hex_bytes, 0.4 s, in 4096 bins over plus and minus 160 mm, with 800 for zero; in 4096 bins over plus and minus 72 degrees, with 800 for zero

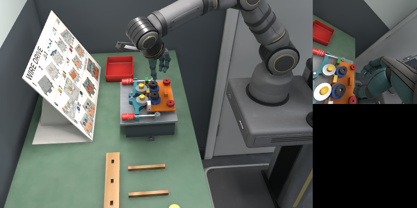R 8 565 799, 0 100 0, 51 0 86, 34, tips 13 16 105, 20 63 105, 5 63 105. Base. Camera 1583, 0 66 76, 100 0 0

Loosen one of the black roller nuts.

7FD7FA96280080080091E800800800800800800800800800800800800
